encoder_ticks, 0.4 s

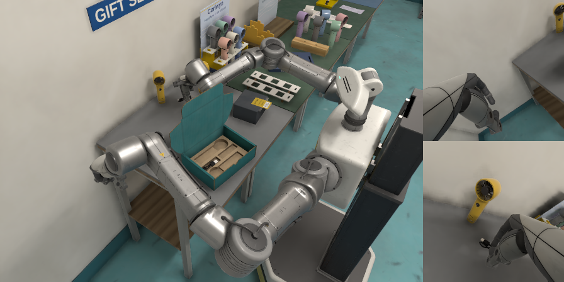R joints 100 25 -79 82 68 -98 109, 730 31 50, 0 2 -100, 83 -56 -1, 0, tips 19 44 122, 19 60 124, 7 48 72, -11 45 64. L joints 81 107 -62 100 101 -69 16, 560 588 172, 0 0 -100, -100 0 0, 6, tips 17 -35 123, 18 -67 124, 7 -47 80, -11 -44 71. Torso joints 446. Base. Camera -10 926 963, 39 -58 -71, -83 -56 0
3185,2335,1147,2986,2817,929,3294,0,19,44,122,19,60,124,7,48,72,-11,45,64,2967,3269,1343,3189,3197,1267,2230,6,17,-35,123,18,-67,124,7,-47,80,-11,-44,71,446,0,0,2048

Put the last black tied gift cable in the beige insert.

3226,2427,1232,3050,2901,942,3228,0,19,52,119,20,53,120,7,48,68,-11,47,61,2968,3269,1344,3188,3198,1265,2230,6,17,-35,123,18,-66,124,7,-47,80,-11,-44,72,445,0,0,2048
